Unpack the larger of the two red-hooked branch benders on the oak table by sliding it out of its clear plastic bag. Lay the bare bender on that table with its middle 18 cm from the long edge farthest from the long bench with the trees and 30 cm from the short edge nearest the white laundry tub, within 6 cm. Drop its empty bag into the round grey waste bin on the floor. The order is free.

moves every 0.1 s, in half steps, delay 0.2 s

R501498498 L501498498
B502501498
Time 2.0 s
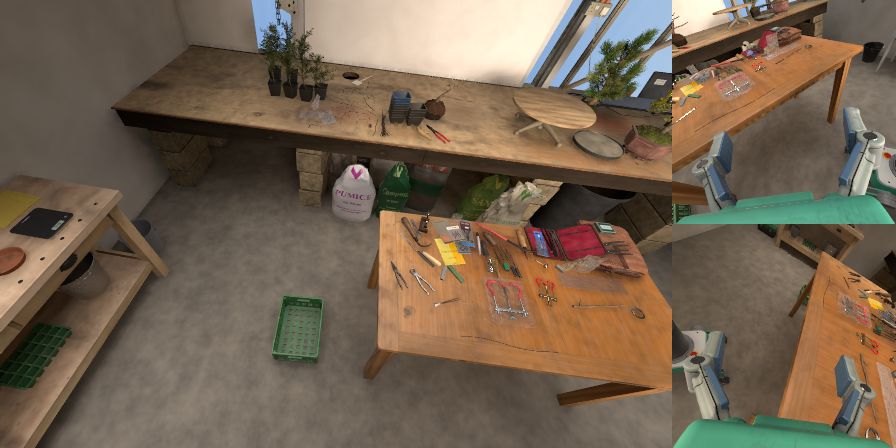C551 R866754272416554505494482598116e978760231 L708753238557538572579498439116e682719115

B508504494
B516509487
L496500500 B524513480
R492496498 B532517474
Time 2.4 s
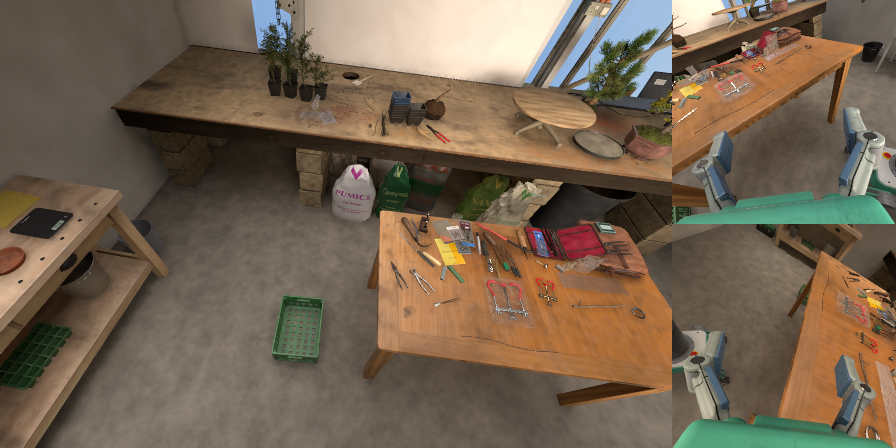C551 R866754272416554506495482598116e978760231 L708753241558538572578498438116e681719117

B539521469
B546524463
B552526458
B557528454
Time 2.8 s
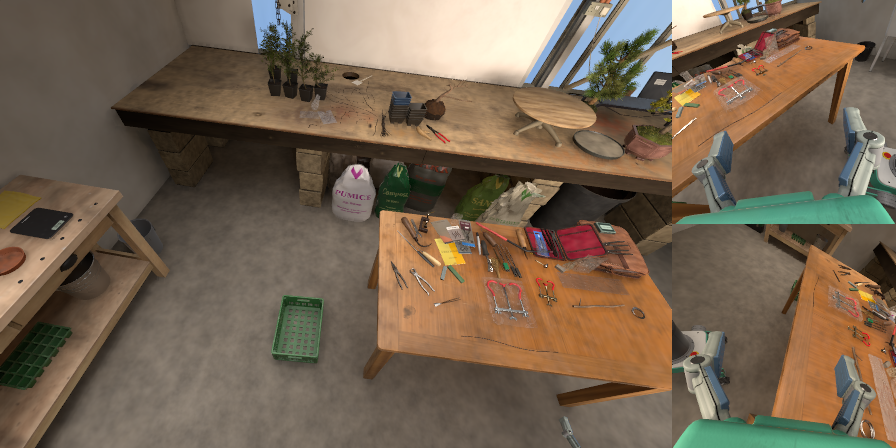C551 R862754279417554513503482598116e971759229 L702753260564538567573497432116e667719136

B560529452
B563530449
B565532448
B566533447
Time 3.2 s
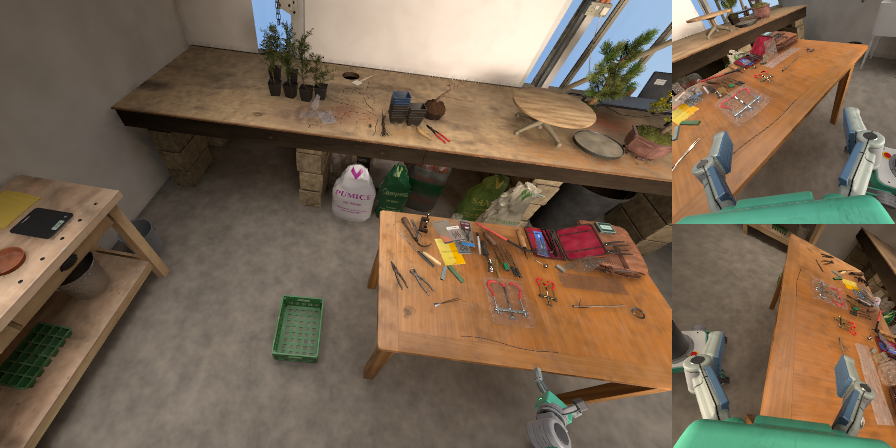C551 R857754293420554525518482597116e957760226 L696753299573538556562497421116e641719186

B565532447
B563531449
B560529452
B556528455
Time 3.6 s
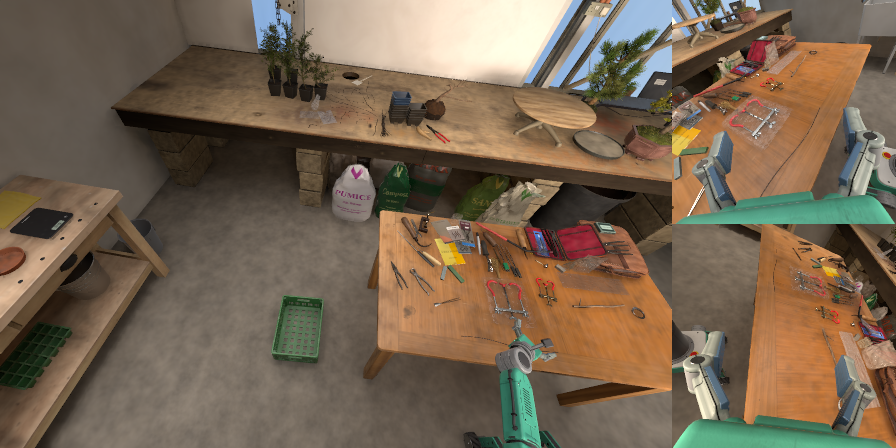C551 R855754306424554536531482593116e946760226 L695753333580538546551497414116e628719222

B551526458
B546523463
L503494495 B539520468
B531516474
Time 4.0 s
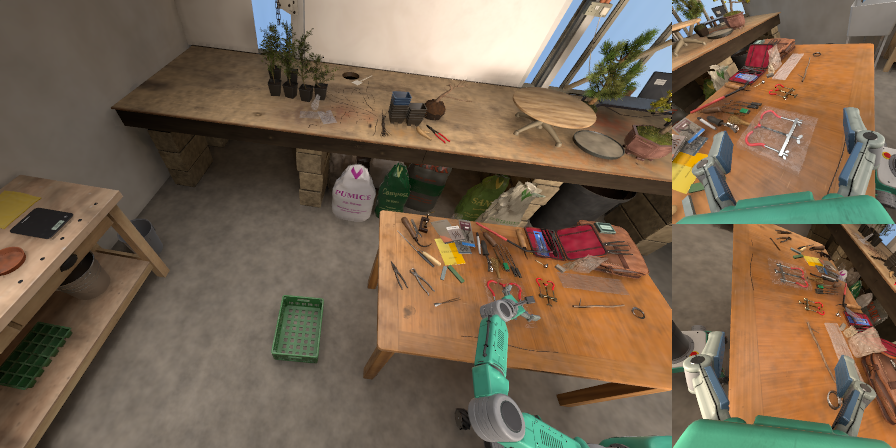C551 R854754318429554545543482589116e934760227 L700753365585538535539497408116e619719265

B524513480
B516508487
hold
hold
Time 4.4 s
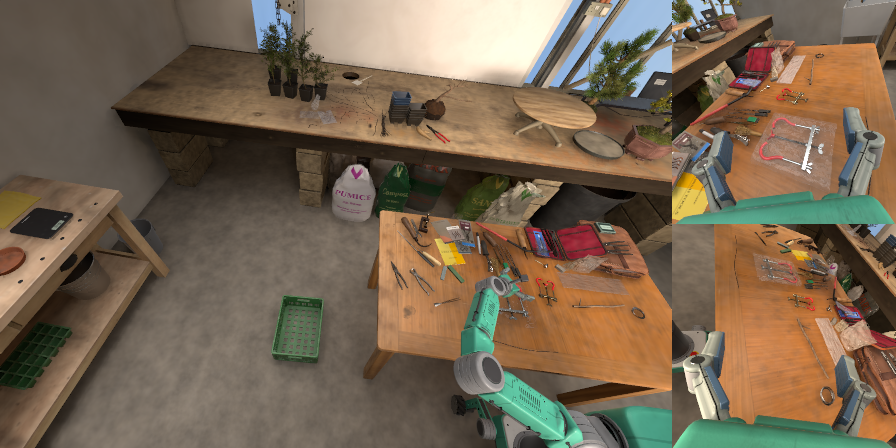C551 R855754325432554550549482585116e926761228 L704753384588538529532497405116e616719294

hold
hold
hold
hold
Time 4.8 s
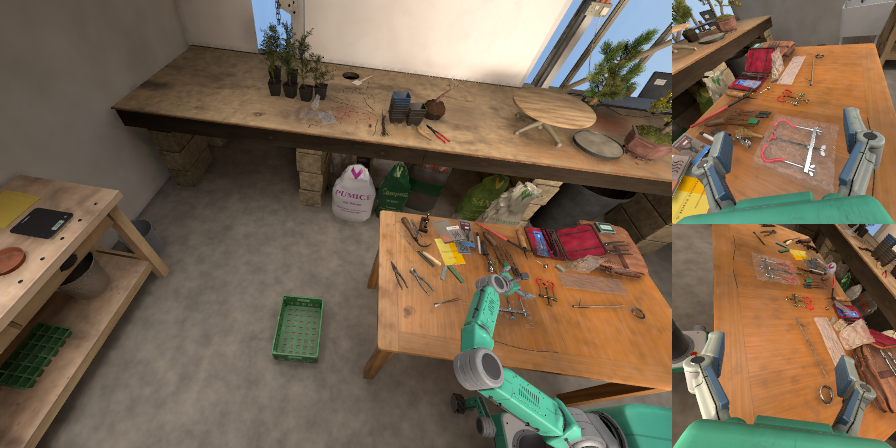C551 R855754324432554550549482585116e926761228 L705753383588538529532498405116e616719295

hold
hold
hold
R482504504496496498497 L512508504497496505497
R459510510492492498490 L527520509495492511489
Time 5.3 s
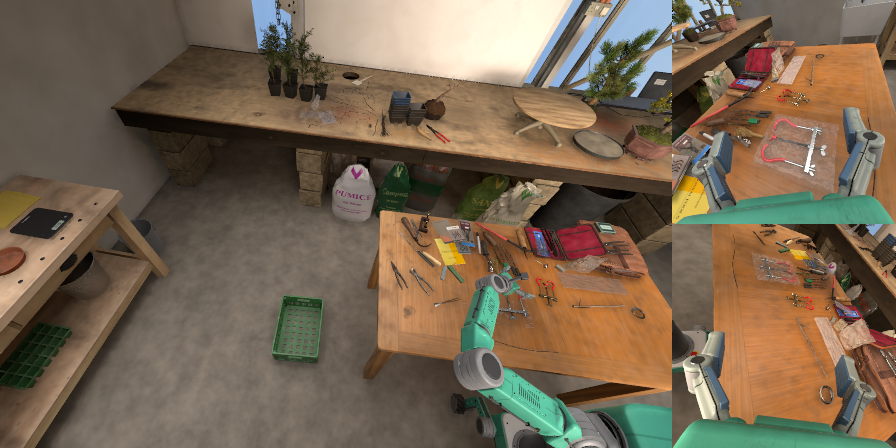C551 R855754324432554550549482585116e926760229 L705753383588538529532497405116e616719295

R436518519487488495500 L545536516489488517500
R420524524482486495483e498388573 L556548522485486524483
R408526527480482494500e485374596 L563552526484484528500
R400528528479480496490 L567554527484482528492
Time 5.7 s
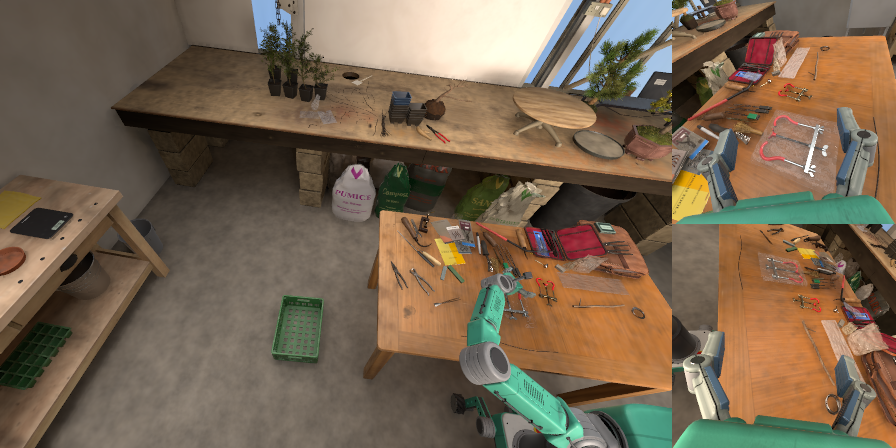C551 R848756327431558544544486589116e927749234 L710757386583546531537496407105e621713299

R401526530482482495500 L569558528484480528500
R400528530483484494493 L568556526485480530492
R401528530485486495500 L568554526485480530500
R401526530488490494492 L568554526485480530493
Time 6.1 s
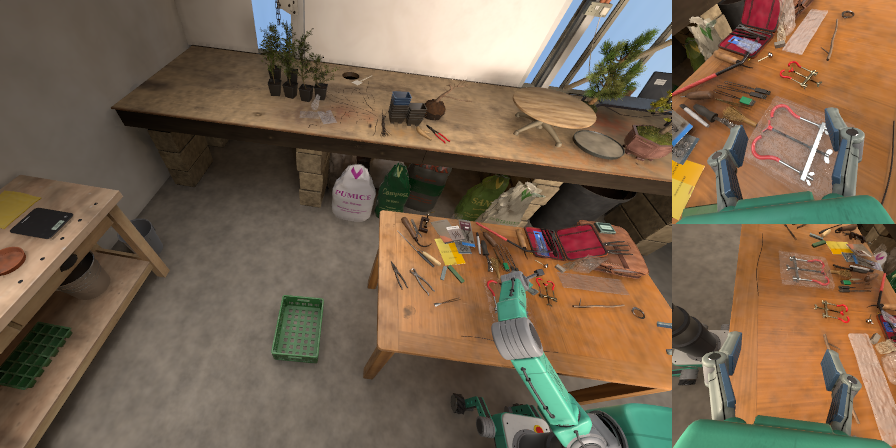C551 R828762333429566525532498595092e922724256 L724770392569565534549493413090e642696311

R402526529490492493500 L568556526484480528500
R400526528493494492493 L568554526484482528493
R400528530496498491500 L562552523486482527500
R399526531498500490493 L557544520487484525500
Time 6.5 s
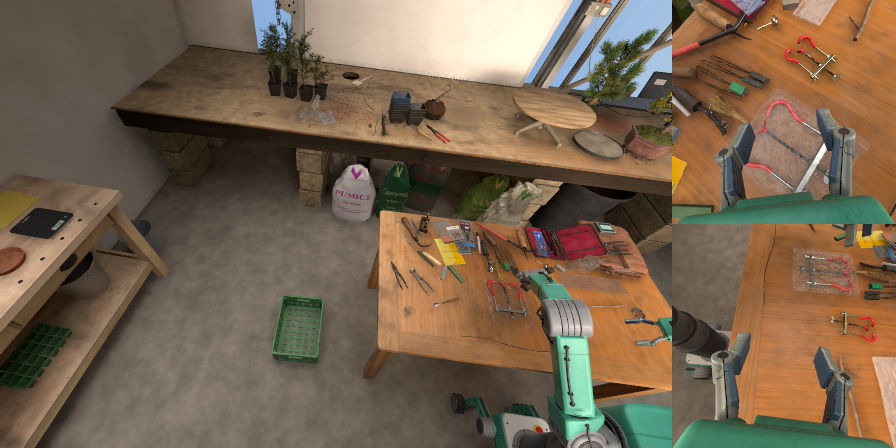C551 R808769340431571512524506597077e908711280 L738782398548581533562495422075e676687321

R399526531501502489500e390462579 L540532514491488518500e605528515
R398526533504504488493e382462568 L525520508495492511500
R396526532505506487500e374464557 L508508502497496505500
R399524531505506487494e372472549 L500500500499498502497
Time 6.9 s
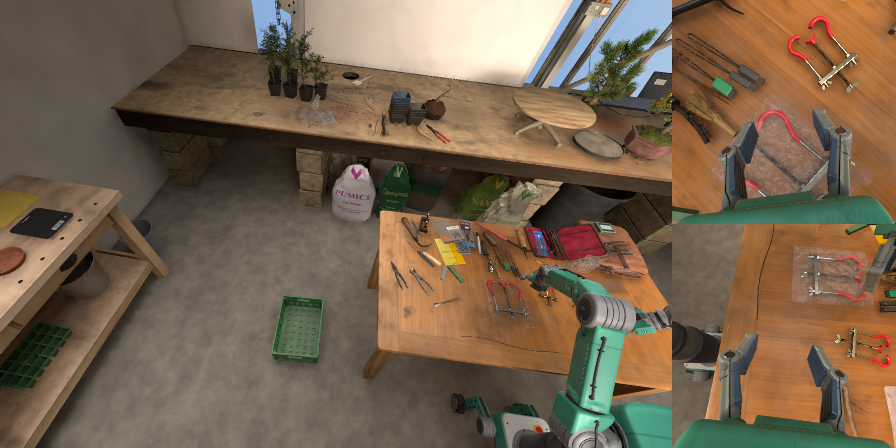C551 R785776348437577509523507597058e881701302 L751792402529591528571499430068e708690326

R406522531505506489500e377480538
R414522528505506489497e388488530
R435516521504506493500e413496521
R457508514505504496500e442500513
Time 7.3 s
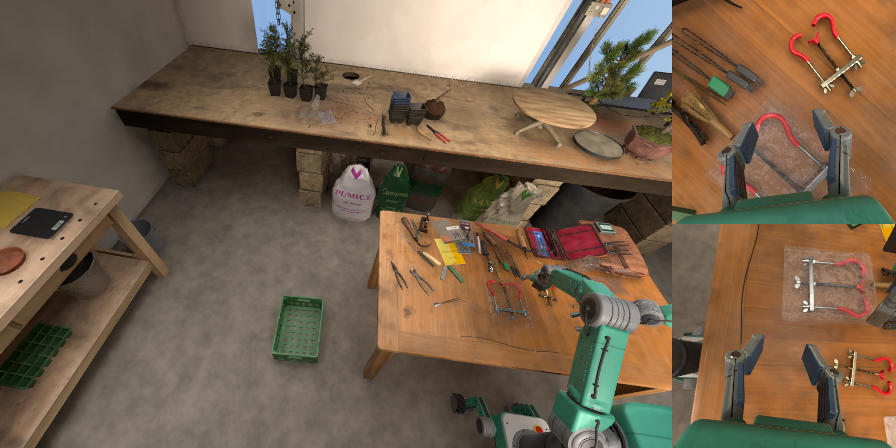C551 R765782355445582513527503596047e856696310 L752793403527592528572500431067e710691326

R480500508
hold
hold
hold
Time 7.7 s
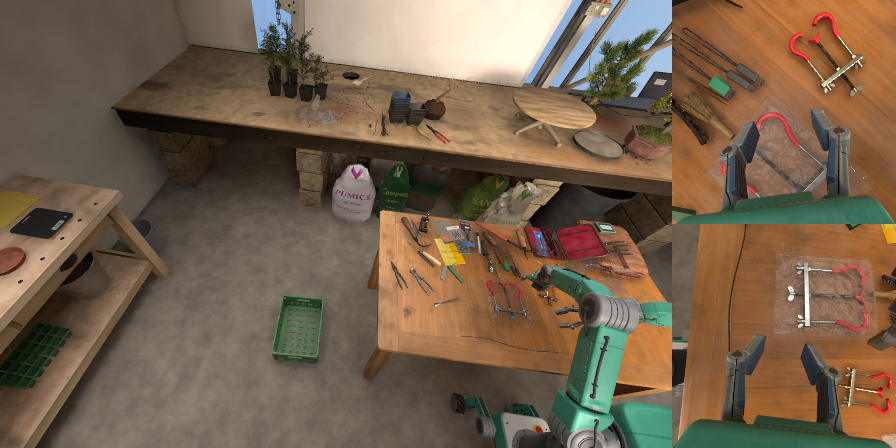C551 R757785358448584516529500596046e848696311 L751793403527592528572500431065e710691326

hold
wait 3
R502496496 L500494496
R502494496
hold
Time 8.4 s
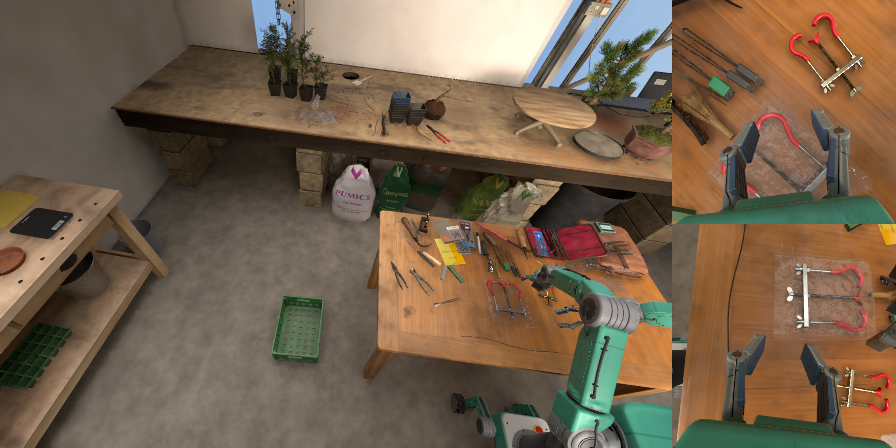C551 R757785358448584516529500596046e848696311 L752793403527592528572500431065e710691325

R500496496 L501496498
hold
L501500498
L499514506
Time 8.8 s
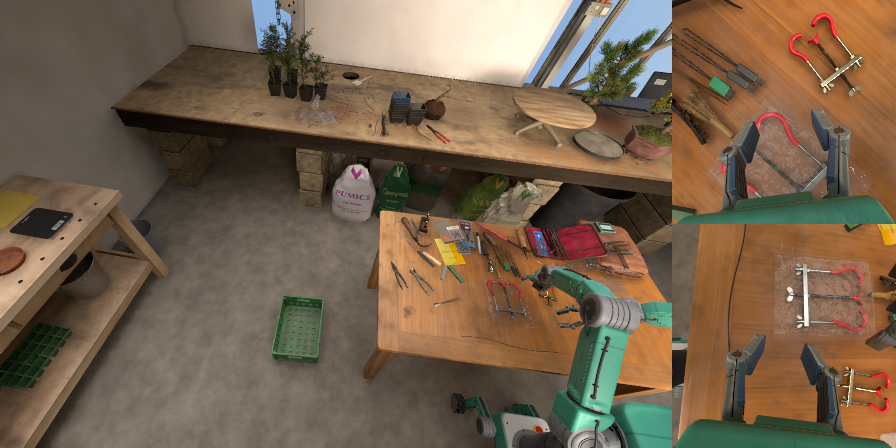C551 R757784358448584516529500596046e848695311 L752793403527592528572500431064e710691325

L500530518
L499546529
L499554533
L502550526
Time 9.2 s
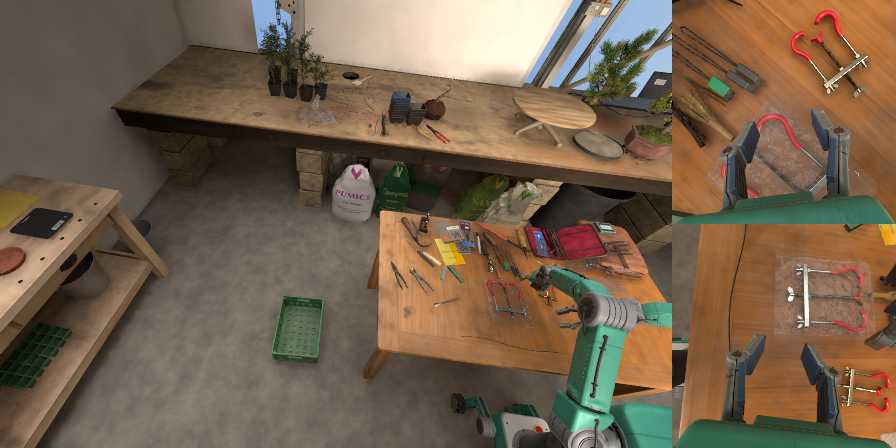C551 R757784357448584516529500596046e848695311 L751796405527592528572500431065e710693328

L506542519
L508534511
L507528508
L505516503
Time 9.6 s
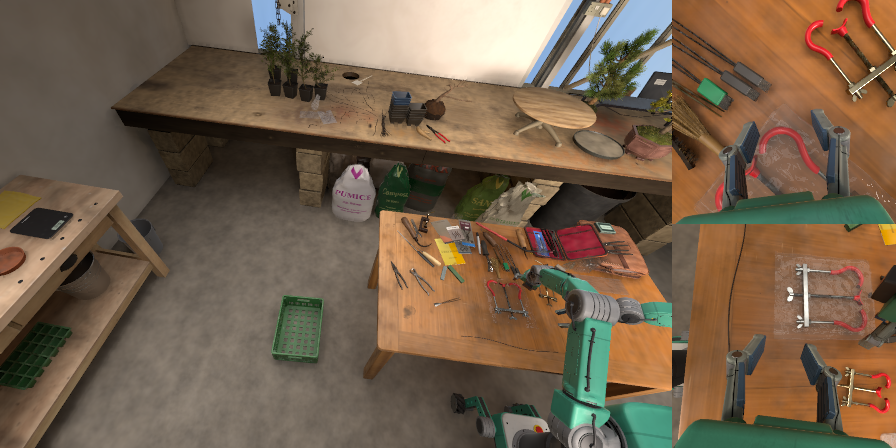C551 R757784358448584516529500596046e848695311 L752807411527592527572500430065e712703334

hold
hold
L499496497500500500460
L501496498500500500460
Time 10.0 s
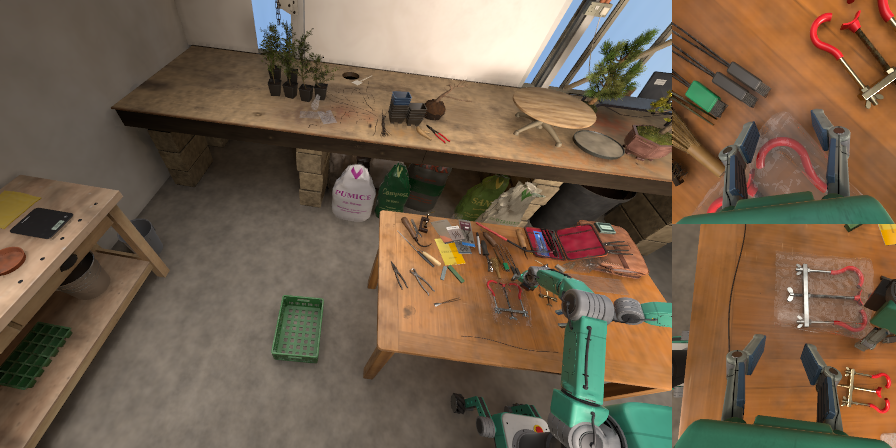C551 R757784358448584516529500596046e848695311 L753812412527592528572500431065e713707336

L501496498500500500460
hold
hold
L499496497500500500460
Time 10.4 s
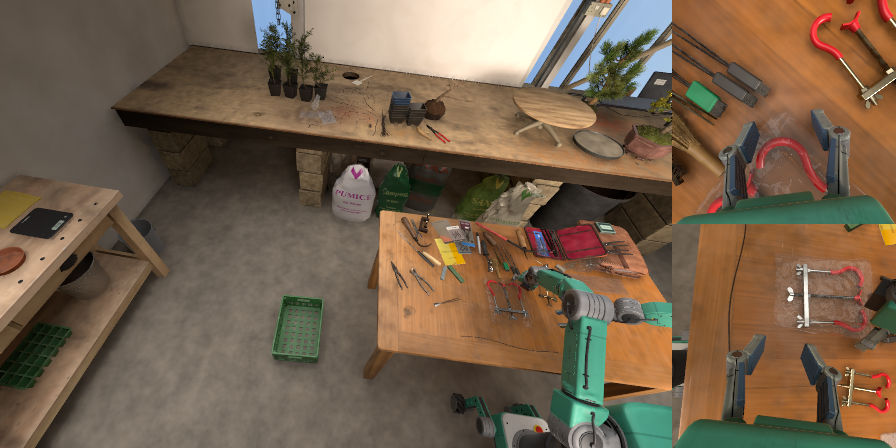C551 R757784358448584516529500596046e848695311 L753812412527592528572500431065e713707336

L499498497500500500490
L501498498502500501490
L501498498502500501490
L501496498500500500492
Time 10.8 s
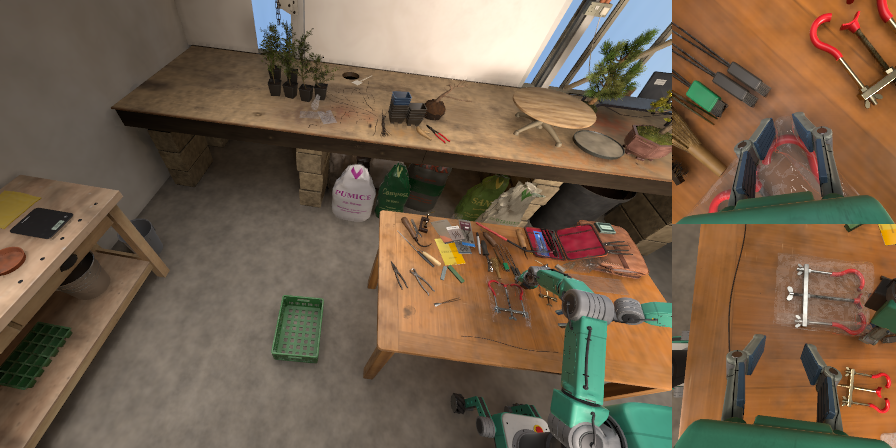C551 R757784358448584516529500596046e848695311 L753811412527592528572500431020e713706336

L501496498500500500491
L501496498500500500493
L500496496500500500495
L499496497
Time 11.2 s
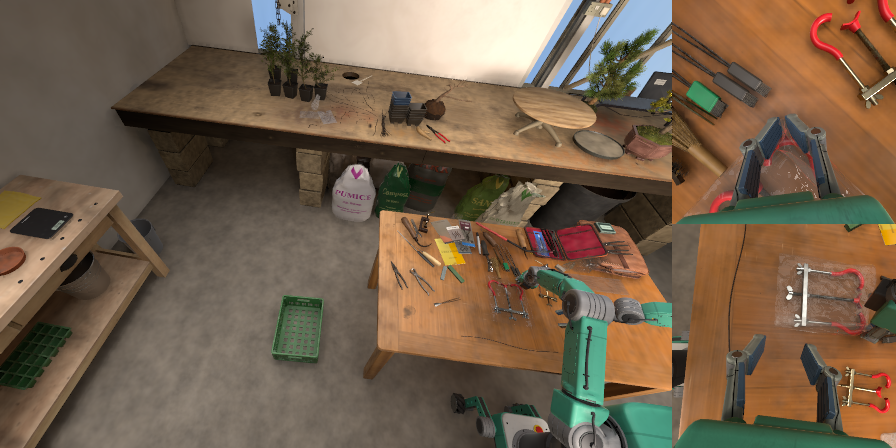C551 R757784358448584516529500596046e848695311 L753812412527592528572500431006e713706336

hold
hold
hold
hold
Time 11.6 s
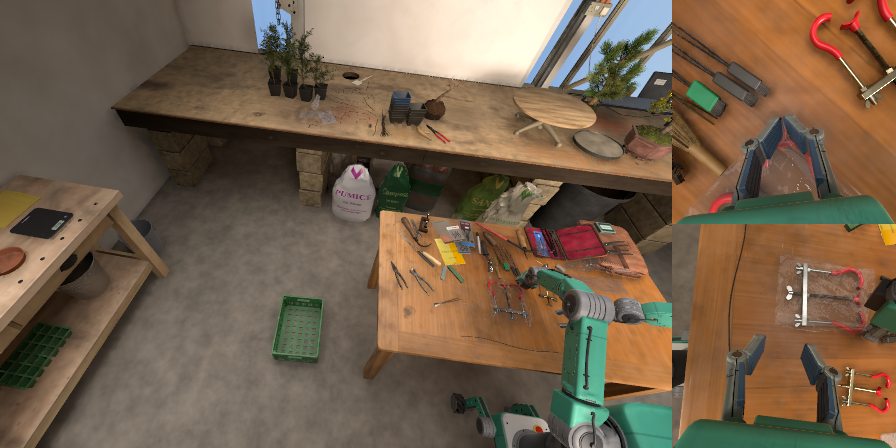C551 R757784358448584516529500596046e848695311 L753811412527592528572500431003e713706336

hold
hold
L500476491
L497452485501498498500
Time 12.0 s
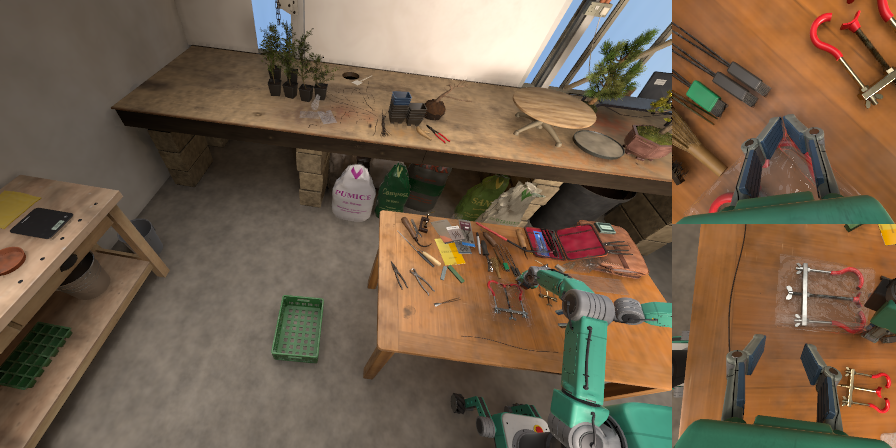C551 R757784358448584516529500596046e848695311 L753811412527592528572500431003e713706336

L494434481504498497500
L493428478e484456474
L495426479501498498500e485456472
L495428479501496498500e490460470
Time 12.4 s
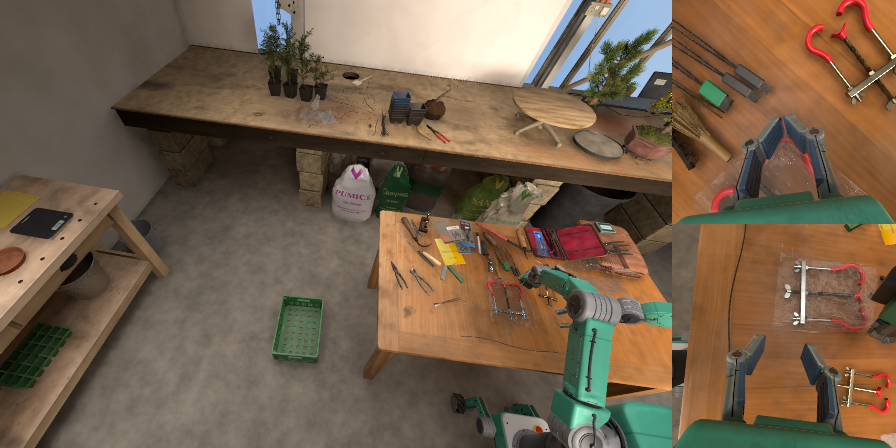C551 R757784358448584516529500596046e848695311 L752804410528592529573500431003e712700333

R501498498 L493432483501496498500
L493434487503496499500
L492438494503496499500
L490444497501496498500
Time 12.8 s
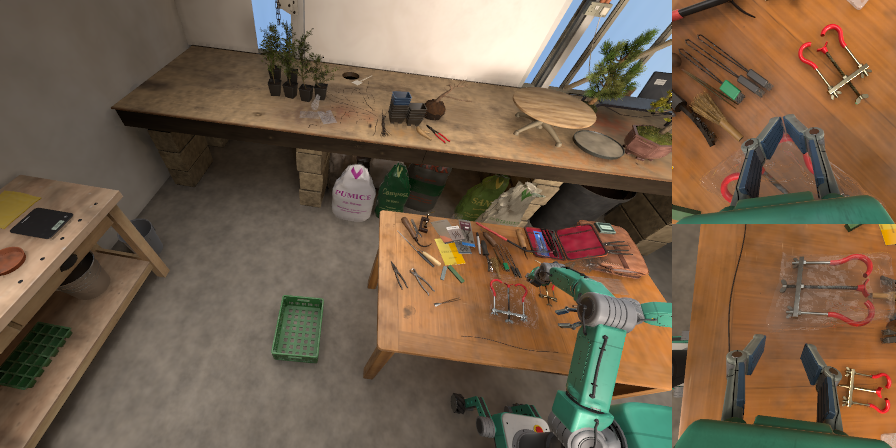C551 R757784358448584516529500596046e848695311 L751790406528591531574500433003e709690325

L491446504502496496500
L491448513504494497500
L493454523504494497500
L495464531504494497500
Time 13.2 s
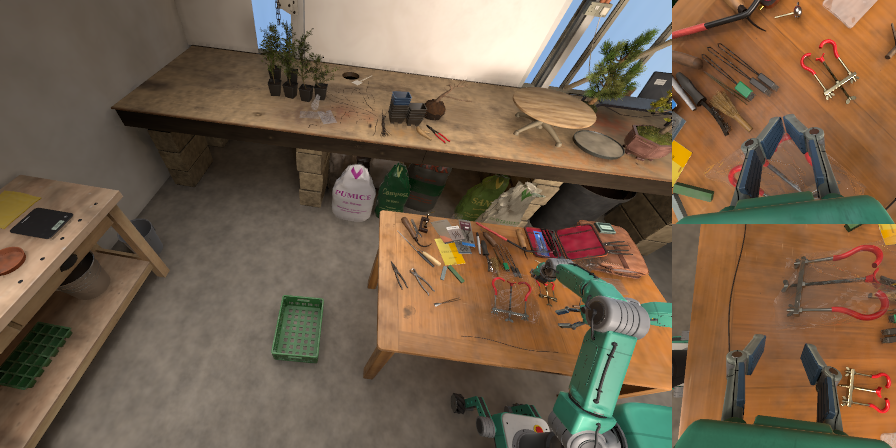C551 R757784358448584516529500596046e848695311 L749778406529590533576500435003e707684320

L498476539506496496500
L501484543506496496500
L501486541505496496500
L501488537504496497500
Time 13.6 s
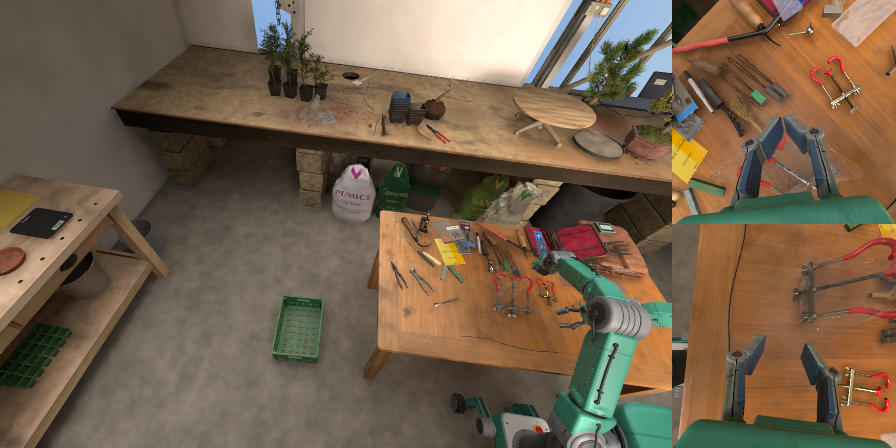C551 R757784358448584516529500596046e848695311 L748771413529588537578500438003e707685320

L501492521
L500496504
hold
hold
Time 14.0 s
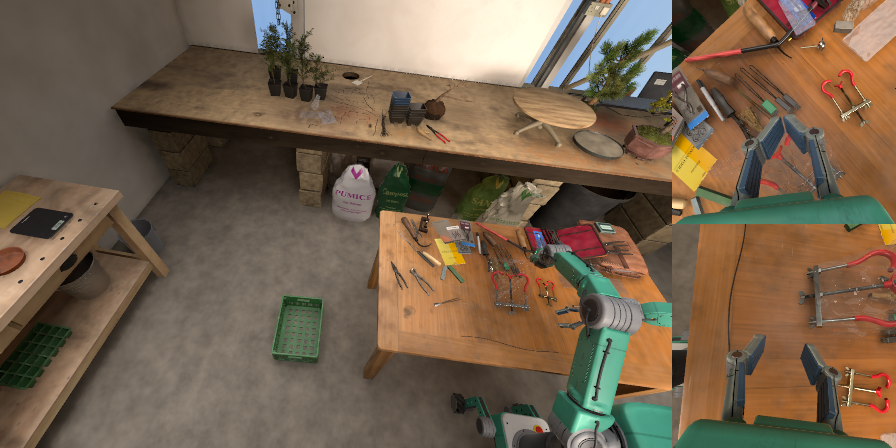C551 R757784358448584516529500596046e848695311 L748770420530587539580500440003e708688324

hold
hold
hold
hold
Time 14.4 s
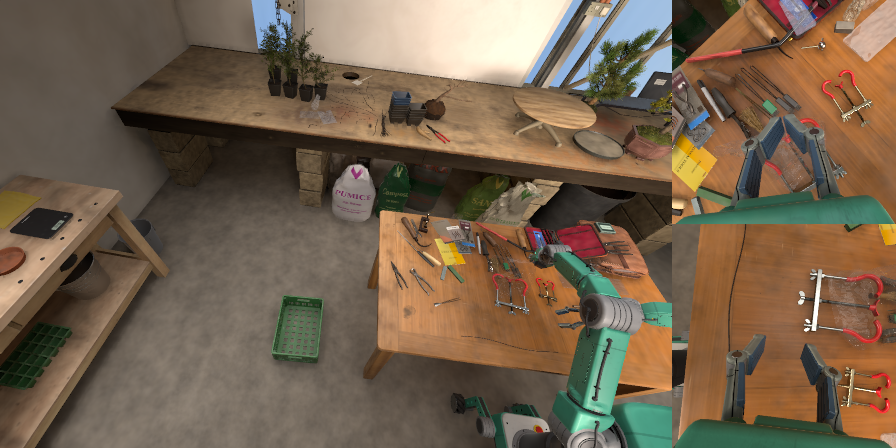C551 R757784358448584516529500596046e848695311 L748770420530587540580500440003e708688324

hold
L501496498
hold
hold
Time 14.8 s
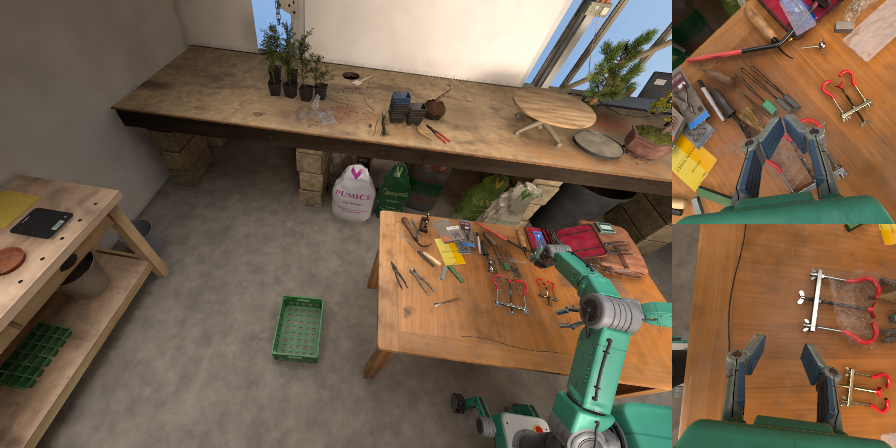C551 R757784358448584516529500596046e848695311 L748770420530587540580500440003e708688324

hold
hold
hold
hold
